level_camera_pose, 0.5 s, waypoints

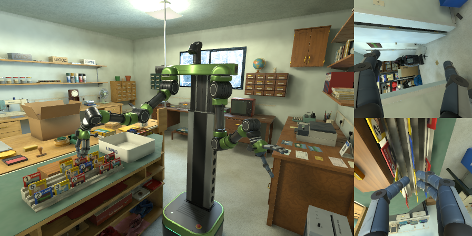R -536 430 965, -10 95 -29, 82 -9 -57, 13, tips 0 -16 145, 12 14 146, -12 14 147. L 474 390 800, 32 31 -90, -10 95 29, 126, tips 0 75 145, 12 -74 147, -12 -74 147. Base. Camera 587, 0 22 98, 100 -1 0
R366608491490595471582491443013t500500500i500500500m500500500 L618598450532531410490595529126t500500500i500500500m500500500 B500500500

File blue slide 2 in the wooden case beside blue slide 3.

R366608491490595471582492443013i500499500 L618598450532531411489595529126 B610530500
